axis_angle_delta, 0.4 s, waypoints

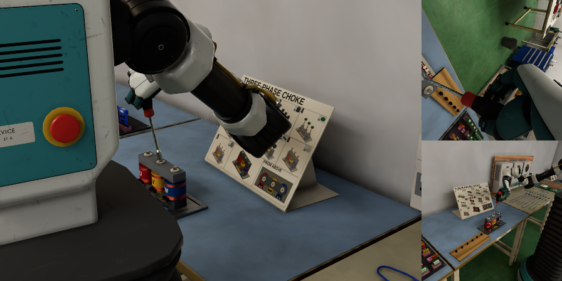R 537 -369 276, 79 -12 -60, -10 94 -32, 23, tips 15 25 124, 23 64 125, 6 60 125, -10 44 56, -22 42 51. Base. Camera -712 85 663, 83 -42 -35, -46 -89 -1

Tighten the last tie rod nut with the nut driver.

position: 0.0 -0.7 -0.1; rotation: 0.00 -0.20 -0.98 3.6; gripper: 0.8; thumb: 0.3 2.5 -0.8; index: -0.2 -1.5 -0.6; middle: 0.0 -1.1 -0.5; ring: 0.0 0.0 0.0; little: 0.1 0.0 0.0
base: 0.0 0.0 0.0
